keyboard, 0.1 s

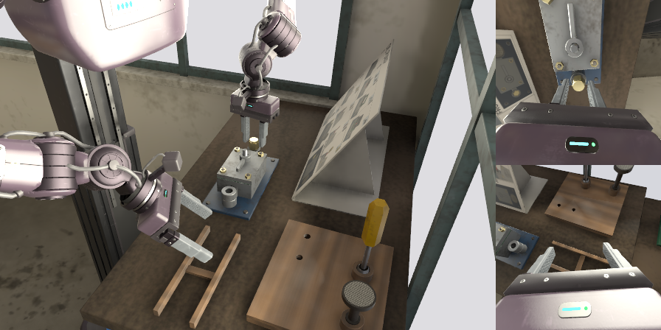R -78 526 508, 68 73 6, 8 0 -100, 94. L 16 564 868, 0 100 0, -87 0 49, 36. Base. Camera 1463, 0 60 80, 100 0 0

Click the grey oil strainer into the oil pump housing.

R> d13 f2 s8 e1 l1 x40 L> d1 r10
